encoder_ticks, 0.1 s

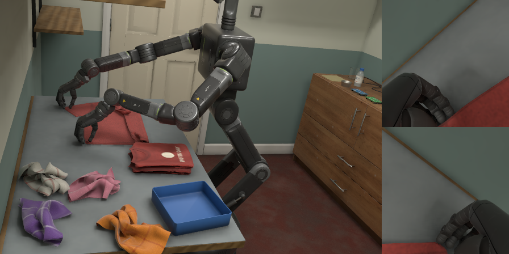R joints 67 12 -72 38 45 -46 34, 695 -147 15, 1 0 -100, 100 0 1, 15, tips 14 31 124, 21 60 125, 4 62 125, -13 58 122, -28 62 109. L joints 45 29 -47 77 27 -63 36, 600 208 16, 0 0 -100, -100 -1 0, 13, tips 15 -32 124, 21 -61 125, 4 -59 126, -12 -58 122, -28 -61 109. Torso joints 342. Base. Camera 608 1755 784, -26 -88 -40, -97 22 13
2807,2179,1228,2477,2563,1524,2440,15,14,31,124,21,60,125,4,62,125,-13,58,122,-28,62,109,2559,2376,1509,2929,2360,1329,2462,13,15,-32,124,21,-61,125,4,-59,126,-12,-58,122,-28,-61,109,342,0,0,2048

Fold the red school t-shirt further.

2800,2189,1226,2496,2554,1521,2453,9,15,33,124,21,55,125,4,58,126,-13,52,122,-28,56,109,2551,2380,1508,2935,2356,1331,2466,5,15,-36,124,21,-56,125,4,-54,126,-12,-52,122,-28,-55,109,341,0,0,2048
